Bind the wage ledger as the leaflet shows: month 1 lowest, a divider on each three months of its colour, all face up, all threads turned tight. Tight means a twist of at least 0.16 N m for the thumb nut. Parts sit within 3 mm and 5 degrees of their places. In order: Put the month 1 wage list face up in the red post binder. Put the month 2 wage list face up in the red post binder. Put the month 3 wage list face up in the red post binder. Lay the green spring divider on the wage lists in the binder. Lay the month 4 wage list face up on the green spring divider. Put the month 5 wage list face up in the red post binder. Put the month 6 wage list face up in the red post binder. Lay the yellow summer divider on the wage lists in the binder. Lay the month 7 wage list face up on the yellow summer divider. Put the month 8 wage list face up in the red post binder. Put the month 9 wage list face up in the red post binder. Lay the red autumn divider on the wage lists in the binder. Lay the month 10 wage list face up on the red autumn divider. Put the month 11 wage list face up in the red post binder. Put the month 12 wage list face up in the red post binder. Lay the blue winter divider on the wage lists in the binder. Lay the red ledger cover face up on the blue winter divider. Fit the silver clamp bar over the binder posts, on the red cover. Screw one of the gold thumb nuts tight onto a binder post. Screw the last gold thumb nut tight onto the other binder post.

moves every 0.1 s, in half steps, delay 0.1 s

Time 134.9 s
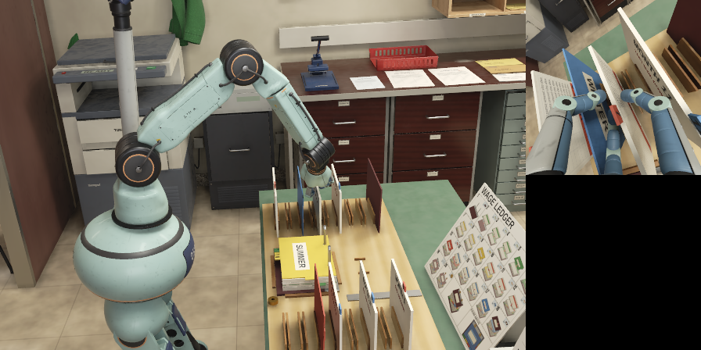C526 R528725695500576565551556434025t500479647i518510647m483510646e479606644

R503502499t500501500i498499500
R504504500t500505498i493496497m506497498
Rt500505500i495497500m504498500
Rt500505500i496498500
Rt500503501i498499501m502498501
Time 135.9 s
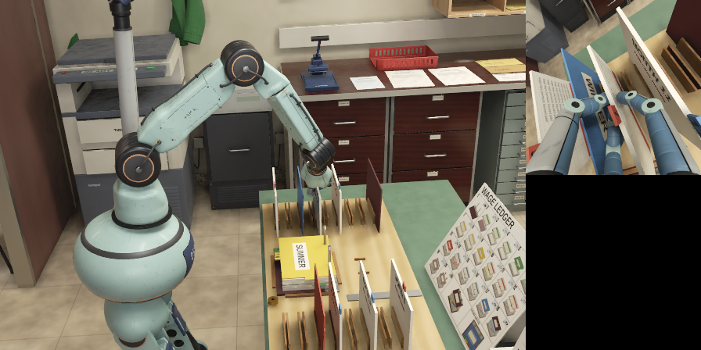C526 R529725695500576565551556435008t500489648i512507648m489506647e480607644

Rt500509495i486492492m511494494
Rt500516489i475485483m520488485
Rt500521485i468482475m527485478
Rt500520487m523489482
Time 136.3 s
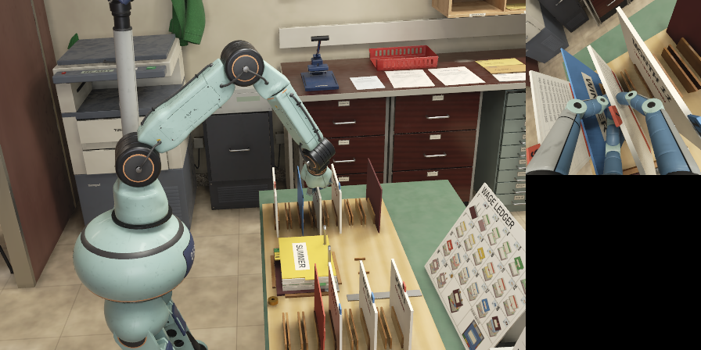C526 R529726695500576565551556435001t500493645i510507646m494502644e480607644

Rt500519488i470482477m523488482
Ri471482478
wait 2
R500478500
R500454500
R499430495
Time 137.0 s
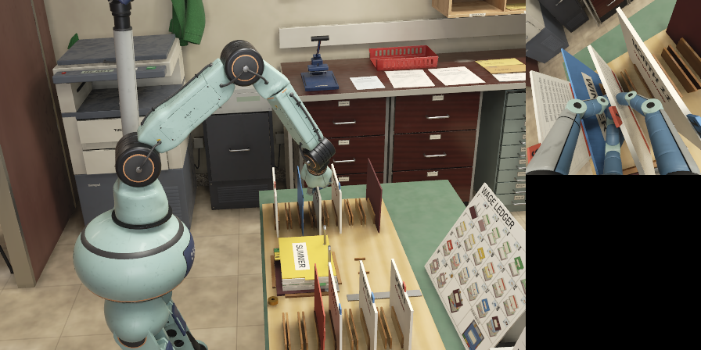C526 R529722695500576565551556434001t500493645i510507647m494502644e477604643

R499412486
R500402472
R499400462t500520487i471483477
R500400456
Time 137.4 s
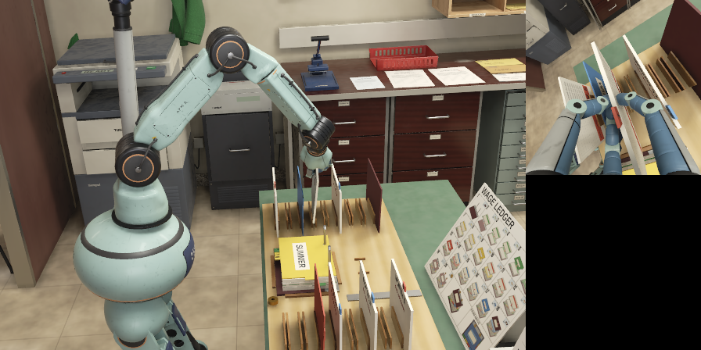C526 R529704691501576565551556434001t500493645i509507647m494501644e467592639

R501398454i472482477
R502400457498498499500
R502404457493500496500
R503424463485502489500
